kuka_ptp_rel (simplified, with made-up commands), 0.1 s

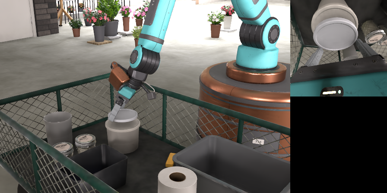R joints -11 35 123 -82 22 128, 759 51 142, 36 -30 -88, 64 77 0, 103. Camera 1147 1094 603, -41 -85 -34, -90 44 -1

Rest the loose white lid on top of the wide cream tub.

PTP_REL {A1 0.00, A2 0.29, A3 -0.03, A4 -0.63, A5 -0.03, A6 0.68}
GRIP(97.8)
